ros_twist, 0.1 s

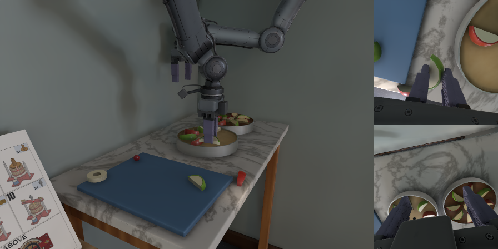R 497 -56 230, 0 0 -100, 0 -100 0, 94. L 225 226 93, 0 0 -100, 12 -99 0, 25. Base. Camera -70 886 351, 48 -83 -29, -87 -50 0

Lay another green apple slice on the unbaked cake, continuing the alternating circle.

right_twist: {linear: {x: 0.000, y: 0.000, z: 0.000}, angular: {x: 0.00, y: 0.00, z: 0.00}}
right_gripper: {position: 0.094}
left_twist: {linear: {x: 0.031, y: -0.227, z: 0.000}, angular: {x: 0.00, y: -0.01, z: 0.65}}
left_gripper: {position: 0.023}
cmd_vel: {linear: {x: 0.000, y: 0.000}, angular: {z: 0.00}}
